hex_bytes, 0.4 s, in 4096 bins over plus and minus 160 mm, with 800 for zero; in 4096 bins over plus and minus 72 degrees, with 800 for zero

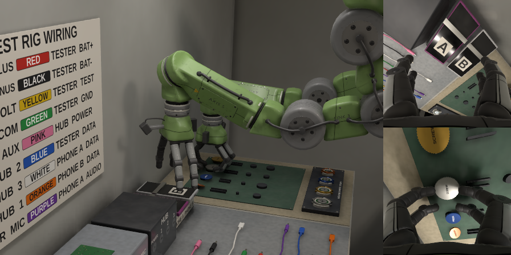R 71 599 1553, 0 100 0, 90 0 -43, 39, tips 18 -28 131, 18 27 131, -18 24 129, -18 -24 130. L -27 480 1218, 0 100 1, -37 -1 93, 126, tips 18 74 147, 18 -74 147, -18 -74 147, -18 74 147. Base. Camera 1412, 1 29 96, 100 -2 0

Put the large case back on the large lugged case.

7B291D720803802756CEF8008008008008008008008008008008127F8800800800800800800000800800800800800800800800800800800800800800800
